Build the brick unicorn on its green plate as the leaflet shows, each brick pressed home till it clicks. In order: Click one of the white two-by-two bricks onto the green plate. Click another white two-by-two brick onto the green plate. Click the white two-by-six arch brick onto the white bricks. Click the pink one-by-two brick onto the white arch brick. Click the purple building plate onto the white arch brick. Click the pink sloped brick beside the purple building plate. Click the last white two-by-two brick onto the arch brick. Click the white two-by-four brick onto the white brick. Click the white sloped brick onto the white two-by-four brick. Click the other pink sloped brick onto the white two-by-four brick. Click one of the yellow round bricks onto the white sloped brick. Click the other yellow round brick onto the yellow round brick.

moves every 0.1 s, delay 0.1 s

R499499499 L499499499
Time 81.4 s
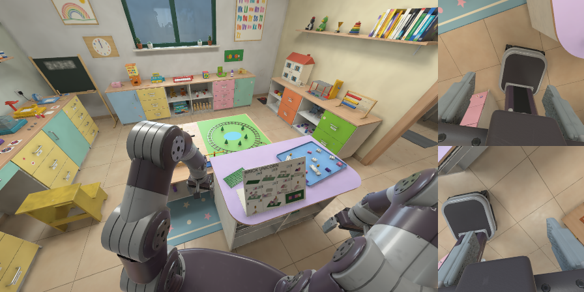C541 R623668307501600500598499482094e589556281 L478663348500600501598500482094e468550309 E510542

E491500
E467501
E434503
E401504
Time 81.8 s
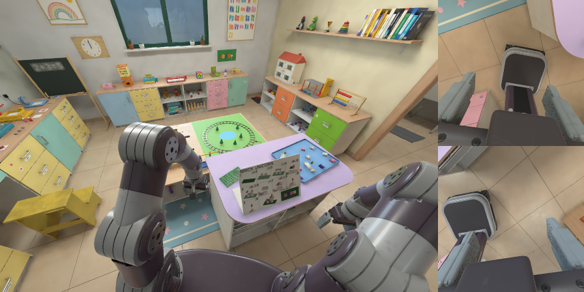C542 R617668315500600500599500489094e585556287 L470663346500600501599500489094e463550306 E506542

E377505
E367506
E373506
E393505
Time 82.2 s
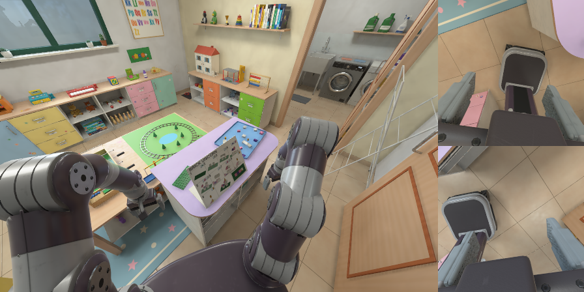C543 R561668363500600500592500539094e547556323 L418663317500600501592500539094e431549279 E477543

E426503
hold
hold
hold
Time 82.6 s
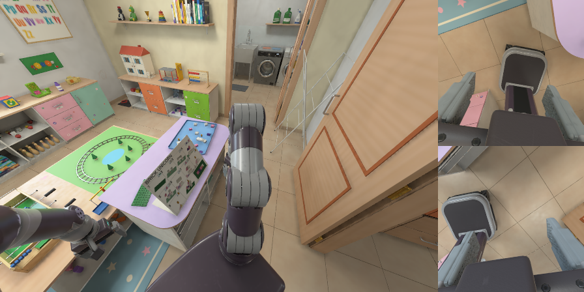C544 R518668376500600501575500566094e517556333 L396663288499600500575500566094e420549256 E459544

hold
hold
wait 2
B501497498
B504490492
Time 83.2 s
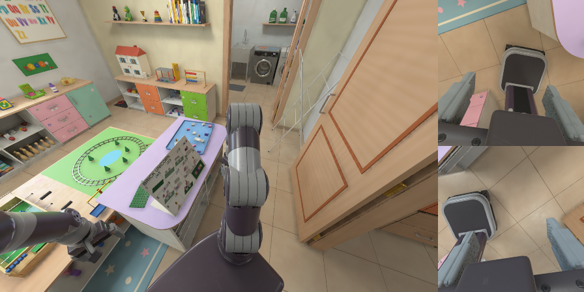C544 R516668376500600501574499567094e515556333 L395663287499600500575500567094e420549255 E458544

B508479483
B513468474
B516459467
B519451461
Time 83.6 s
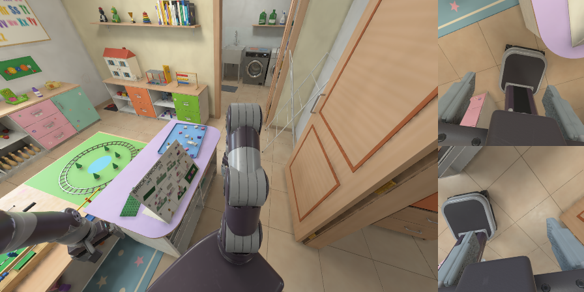C543 R517667377500600501574499567094e514556333 L396663288500600501575500567094e420549254 E458544

B521444456
B522440452
B522439450
L502499499 B522440452
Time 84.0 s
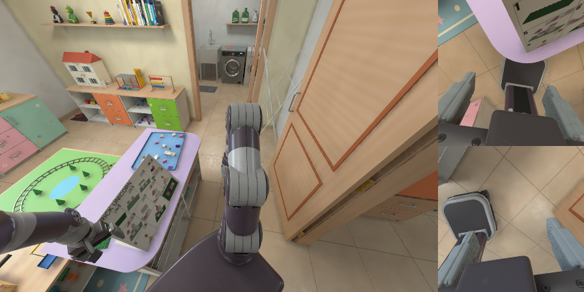C544 R517668376500600501574499567094e513556331 L395663287500600500575500567094e419549250 E458544

B521443454
B519448458
B517455464
B514464471
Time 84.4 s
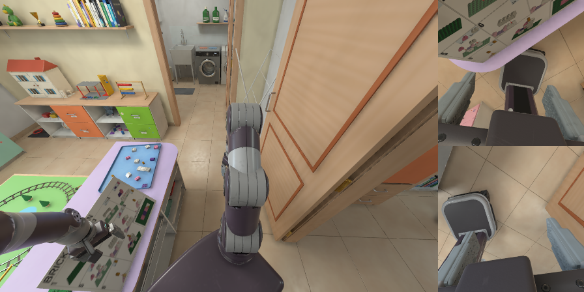C544 R516668375500600500574500567094e513555330 L395663286499600500575501567094e418549250 E458544

B510474478
B506485487
B504494495
B506499497
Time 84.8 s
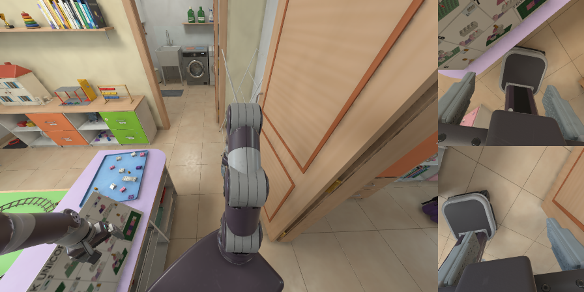C544 R516668375500600500574500567094e514555331 L394663286499600500575501567094e418549253 E458544

B513498494
B521496490
B529494487
B536492483
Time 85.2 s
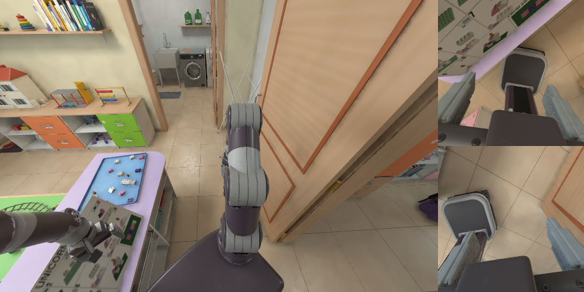C543 R516667377500600501574499567094e515556334 L395662288499600501575500567094e420549255 E458544

B542491480
B548490477
B554488474
B559487471
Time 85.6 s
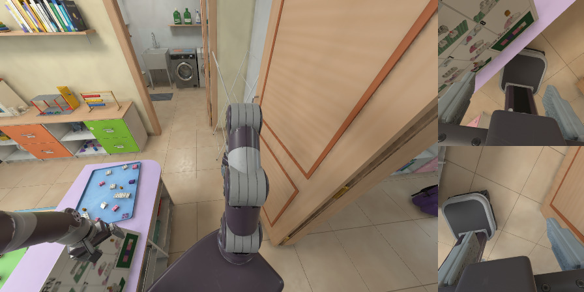C544 R516667376500600501574499567094e516556332 L395663287499600501575500567094e421549252 E458544

B562486470
B564486469
B565485468
B567485468
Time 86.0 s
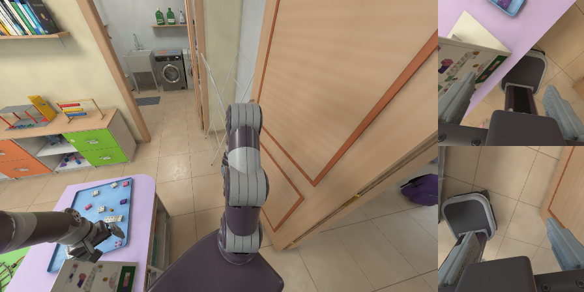C544 R516668376500600501574500567094e516556330 L395663287499600500575500567094e422549251 E458544

B567485468
B565485468
B563485469
B560486471
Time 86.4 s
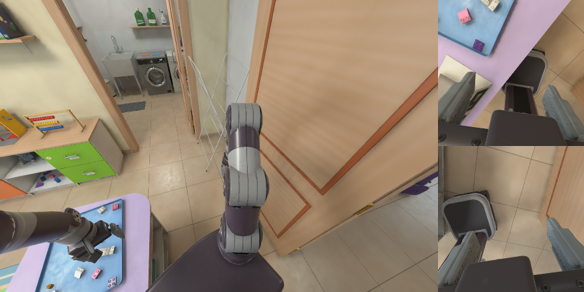C544 R517668376500600500574499567094e517556330 L395663287500600500575500567094e422549251 E458544

B556488473
B552489475
B546490478
B539491481
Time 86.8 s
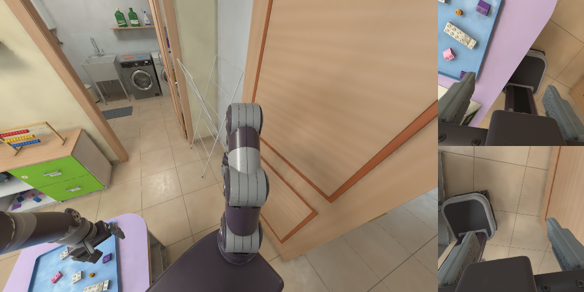C544 R517668376500600501574500567094e517555331 L395663286499600500575500567094e421549251 E458544

B532493484
B526495488
B518497492
B510498495
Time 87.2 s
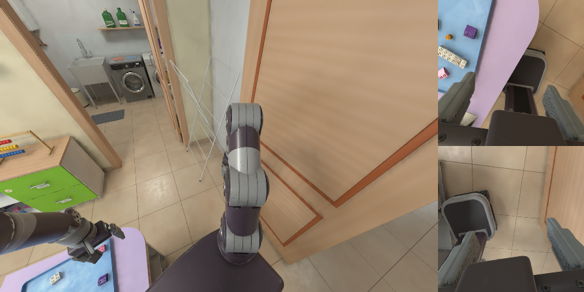C544 R517668375500600500574500567094e516555331 L395663286499600500575500567094e421549252 E458544

hold
hold
hold
hold
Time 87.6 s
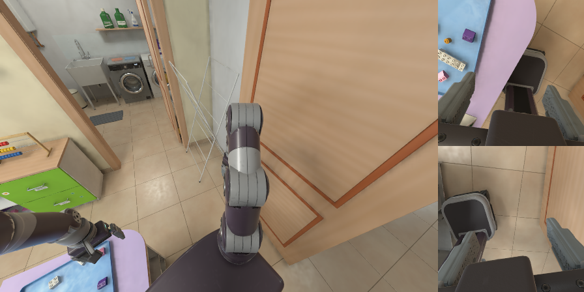C544 R516667376500600501575500567094e516555333 L395663287499600500575500567094e420549255 E458544

hold
hold
hold
hold
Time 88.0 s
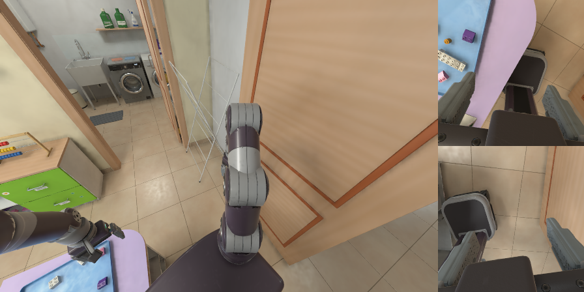C544 R516668376500600500574500567094e516556333 L395663287499600500575500567094e420549255 E458544

hold
E510501
E531503
E559507
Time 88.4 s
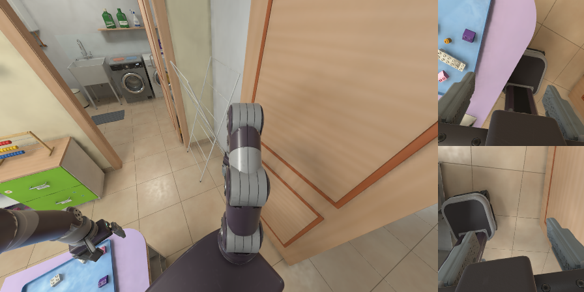C544 R519668376500600501576500565094e517555333 L396663289499600500576500565094e420549257 E459544

E588510
E614513
E636515
E653517
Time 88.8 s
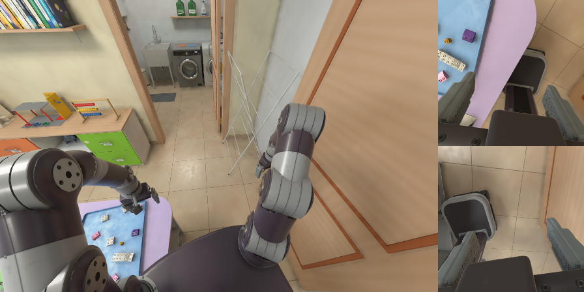C546 R572667358500600500595500532094e554555319 L425662324500600501595500532094e435548285 E481547

E664518
E668519
E665518
E655517
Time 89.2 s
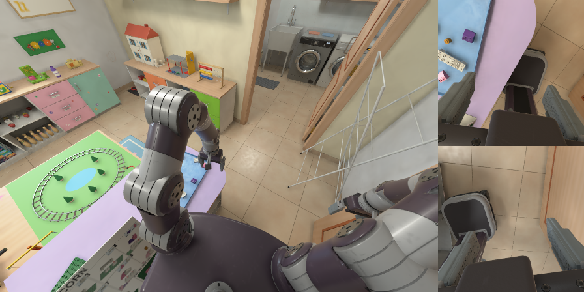C551 R635666282501600500593500463094e597553264 L502661352500600501593500463094e484547315 E522551

E639515
E618513
E591510
E561507
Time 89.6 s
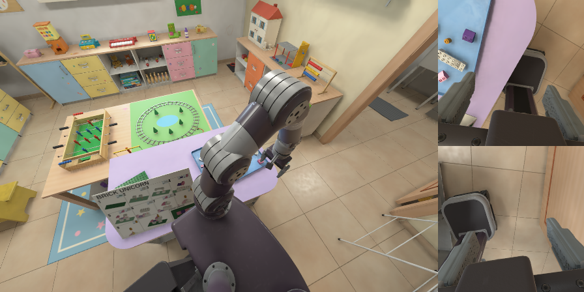C554 R639665198501600500556500417094e597552205 L567660331500600501556500417094e532546311 E556555

hold
hold
hold
hold
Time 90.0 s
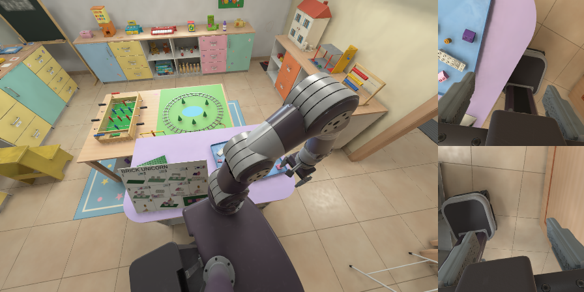C555 R632664177500600500542500409094e591552190 L581659319500600500542500409094e543546305 E565556

hold
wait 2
L490500506500496500500
L480501512500490500500
L473502516500481500500
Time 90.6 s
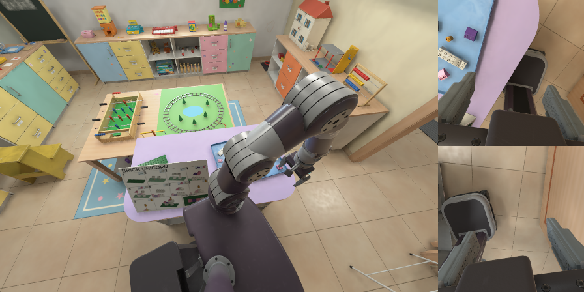C555 R631664177500600500542500409094e590552190 L579660321500600500546500411094e543546306 E565556

L469503519500473500500
L468503521500469500500
L467503520500468501500
L467503520500468501500
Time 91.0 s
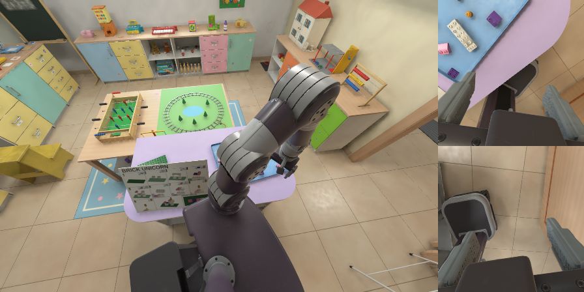C555 R631664177500600500542500409094e591552190 L566661329501600500577499436094e537544310 E565556

L467503520501468501500
L467503520501468501500
L467503521501469501500
L467503521501469501500
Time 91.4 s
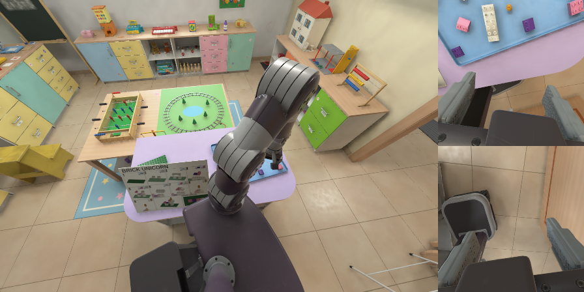C555 R631664177500600500542500409094e591552190 L553663338501600500598499479094e531544315 E565556

L468503519500470501500
L473503516500479501500
L480502512501488501500
L489501507
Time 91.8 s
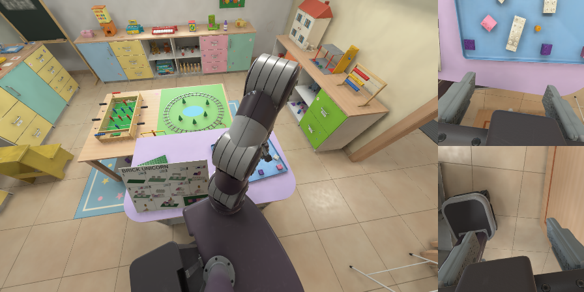C555 R632664177500600500542500409094e591552190 L541664345500600499599500516094e525544320 E565556

hold
hold
L499499500
L500500501500500500460
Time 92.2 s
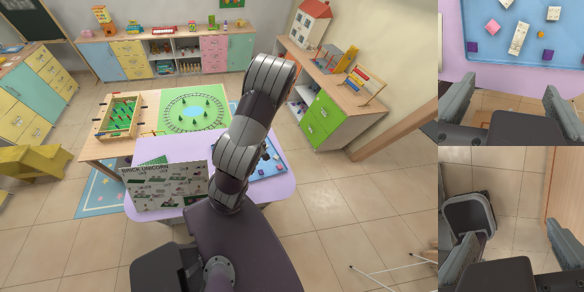C555 R631664177501600500542500409094e591552190 L539664347500600500598500518094e524545321 E565556

L505504507500501500460
L511508515500503499460
L519514525500509499488
L524518532500515500500
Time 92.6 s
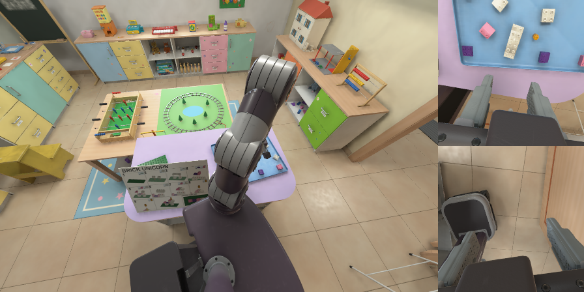C555 R632664177501600500542500409094e591552190 L543667351500600500599500514046e526547325 E565556

L528520535500519500500
L529521536500521499500
L529521536501522499500
L529521536501522499500
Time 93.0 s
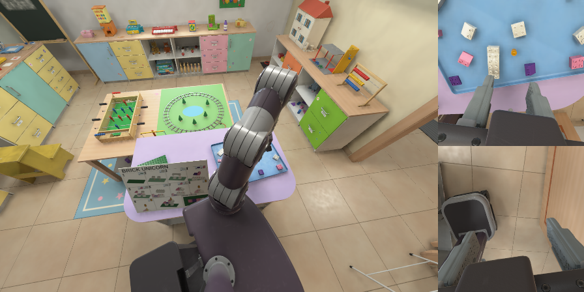C555 R631664177501600500542499409094e591552190 L555676366500600499599500485046e535558336 E565556

L529521536501522499500
L529521537501522499500
L529520537501522499500
L529521537501522499500
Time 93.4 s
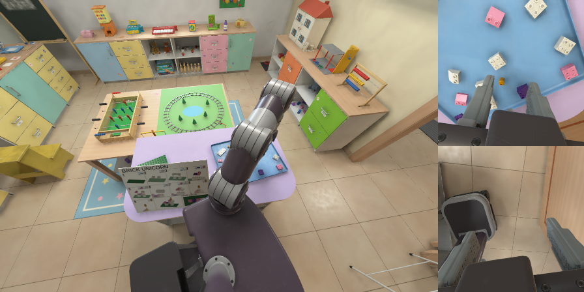C555 R631664177501600500542499409094e591552190 L568685382499600499589500454046e543572346 E565556

L529522537501522498500
L528523535501522498500
L524526529501520499500
L518530522501519499500
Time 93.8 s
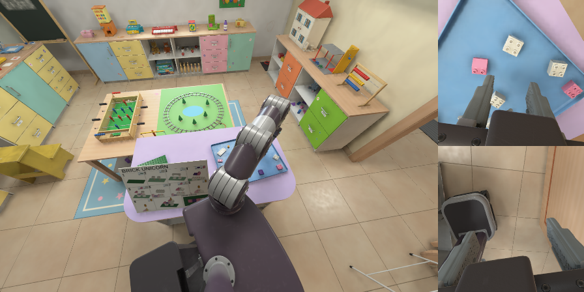C555 R631664177501600500542499409094e590552190 L580695397500600499570499428046e549592353 E565556

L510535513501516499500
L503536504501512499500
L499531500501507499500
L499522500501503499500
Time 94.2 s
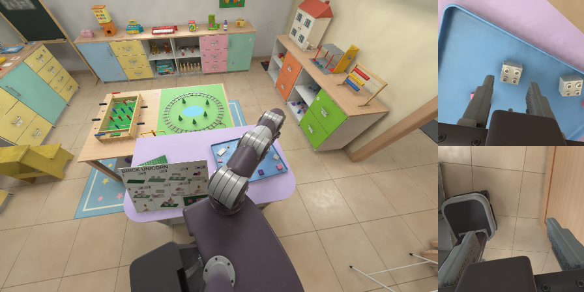C555 R631664177501600500542499409094e590552190 L584710402500600499553499415046e551613355 E565556

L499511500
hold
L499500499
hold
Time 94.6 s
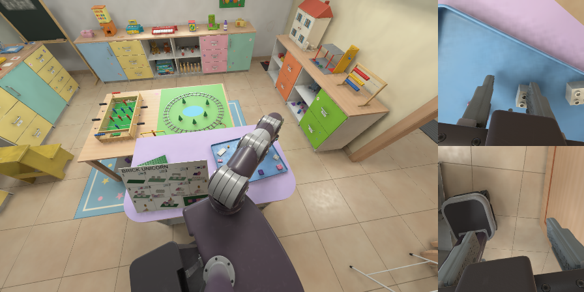C555 R631664177501600500542499409094e590552190 L584715402500600499552499414046e551619355 E565556

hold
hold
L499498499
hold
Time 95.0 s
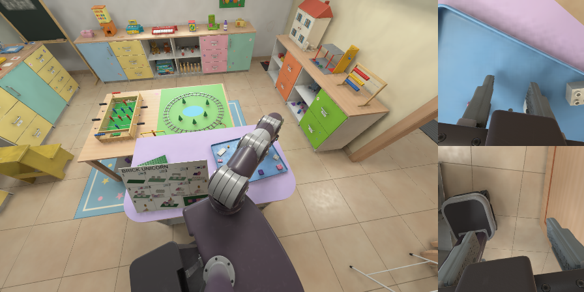C555 R631664177501600500542499409094e590552190 L584715402500600500552500414046e551619355 E565556

hold
hold
L504497490500497500500
L509495479500494500500
L515494468501489500500
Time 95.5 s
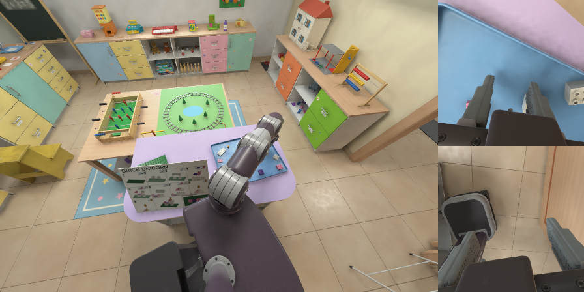C555 R631664177501600500542499409094e591552190 L585714400500600500553499415046e552617355 E565556

L519493460500485500500
L519493458500484501500
L518496462500485501500
L512502473499490500500
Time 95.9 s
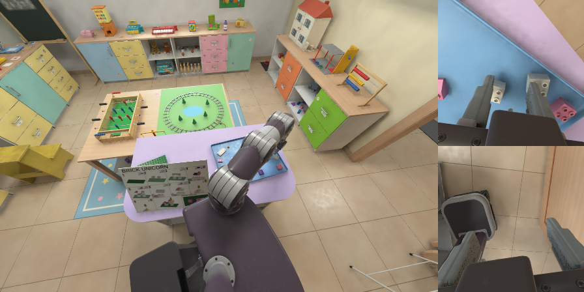C555 R631664177500600500542499409094e590552190 L593712385500600501569501428046e559607348 E565556

L506506485499496500500
L502505494
hold
L499499500500500499500
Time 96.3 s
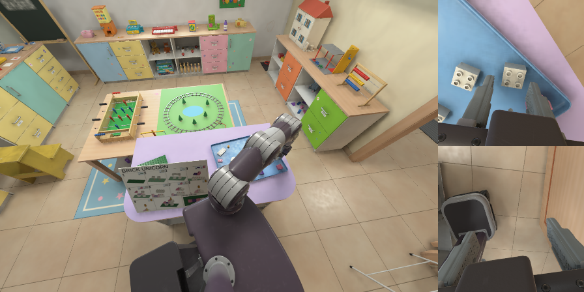C555 R631664177500600500542499409094e590552190 L596714377499600500575501434046e562606344 E565556

hold
hold
L499507500
L500514500
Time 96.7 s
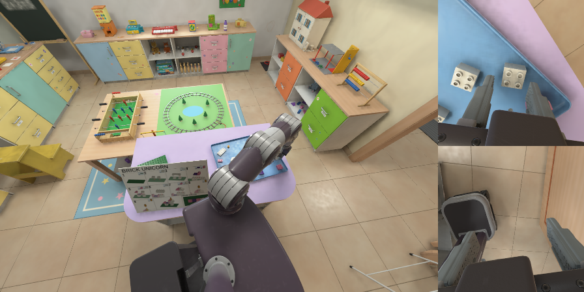C555 R631664177501600500542499409094e590552190 L597714377500600500575500434046e562606344 E565556

L500514499500499500500
L499511499
L499506500500500500500
hold
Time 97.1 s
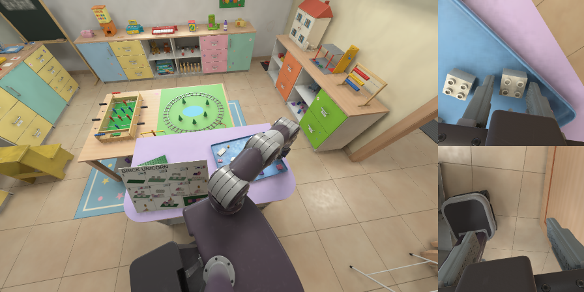C555 R631664177500600500542499409094e590552190 L597720377500600500576500435046e562612344 E565556

hold
L499499499
L499499499500500500460
L499499500500500500460
L499499500500500500466
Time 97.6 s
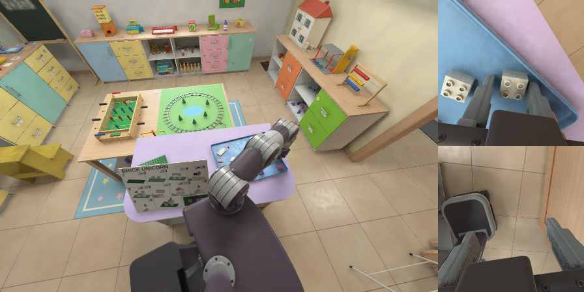C555 R631664177501600500542499409094e590552190 L597720377500600500576500435034e563613345 E565556

hold
L499497500
L499488500
L498478500
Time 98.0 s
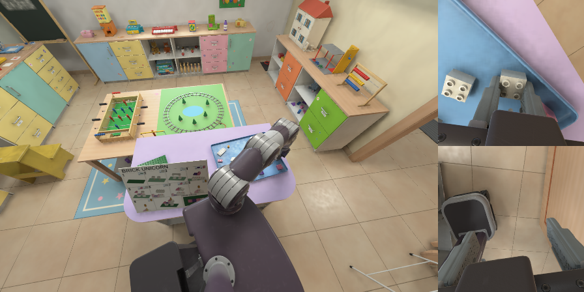C555 R631664177500600500542499409094e590552190 L597720377500600500576500435030e562612345 E565556

L489475499
L477477498500501500500
L462484498500503500500
L451492498499504500500
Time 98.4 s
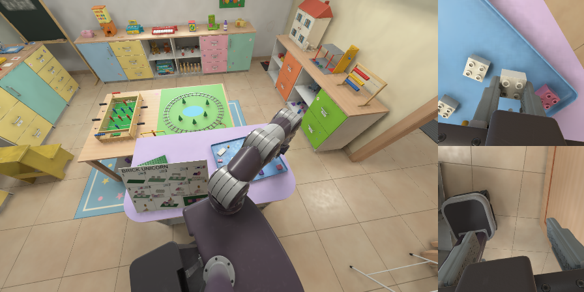C555 R631664177500600500542500409094e590552190 L590710377501600501575500434030e560601345 E565556

L446497498499504500500
L445499498500504501500
L446500498500503501500
L450499497500503501500
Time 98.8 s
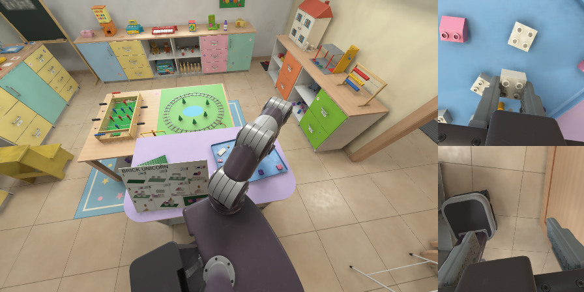C555 R631664177500600500542500409094e591552190 L567709376501600500571500429030e550591349 E565556

L461499498500503501500
L473500499
L485500499
hold
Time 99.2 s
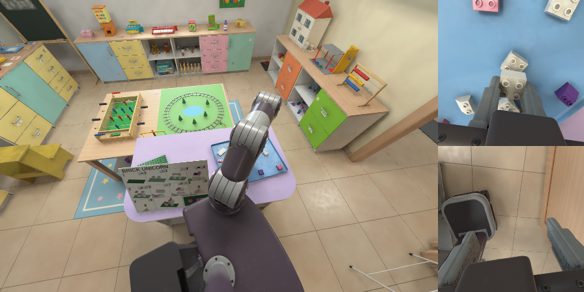C555 R631664177501600500542499409094e591552190 L553709376500600500569500427030e541588353 E565556

hold
hold
B499500500
B491504502
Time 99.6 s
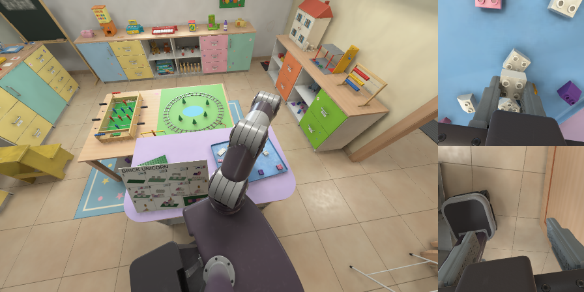C555 R631664177500600500542499409094e591552190 L552709376500600500569500427030e540588353 E565556

B477509504
B465513506
B460515507
B463514506
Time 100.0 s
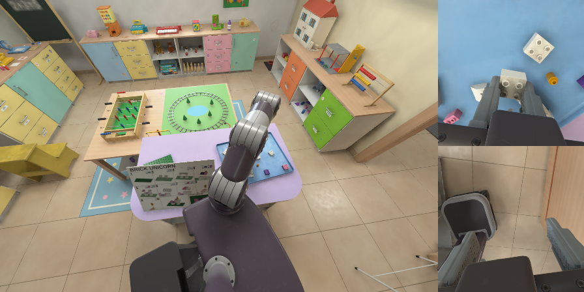C555 R630664176500600500542500409094e591552189 L551709375500600500569501427030e541587353 E565556

B476510504
hold
hold
hold
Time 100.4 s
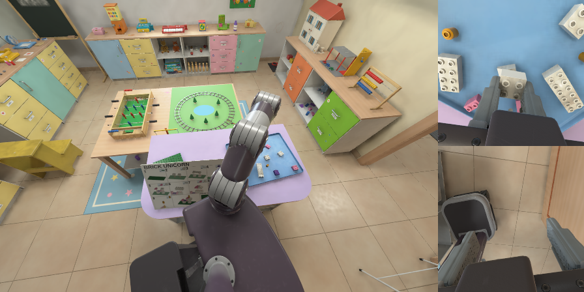C555 R633664177501600500542499409094e593552190 L554709376501600500569500427030e542588353 E565556

hold
hold
hold
hold
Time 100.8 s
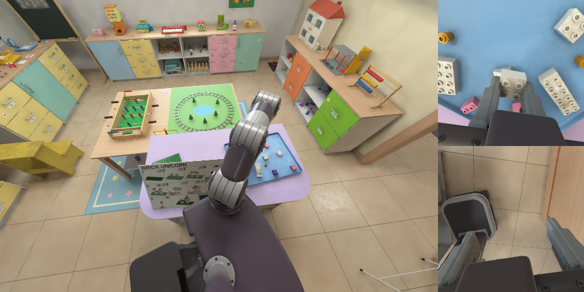C555 R631664177501600500542499409094e591552190 L552709376500600500569500427030e540588353 E565556

hold
hold
hold
L487499499
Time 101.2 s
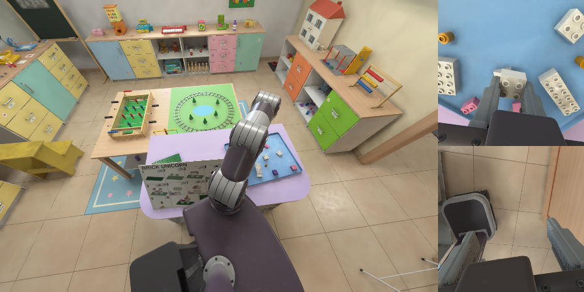C555 R631664177500600500542499409094e590552190 L552709376500600500569500427030e539588353 E565556

L474499498
L462500498500501500500
L453500498500503500500
L448501497500503500500
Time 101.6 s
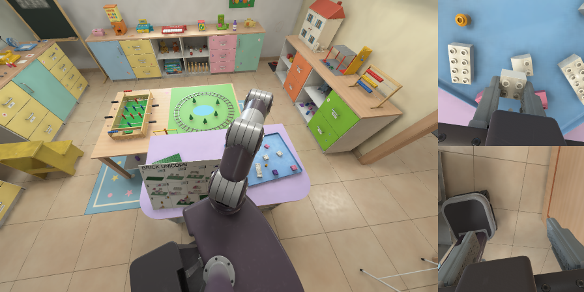C555 R631664177501600500542500409094e591552190 L540709375500600500568500426030e534587355 E565556

L446501497500503500500
L445501498500504501500
L445500497500505501500
L445500497500504501500
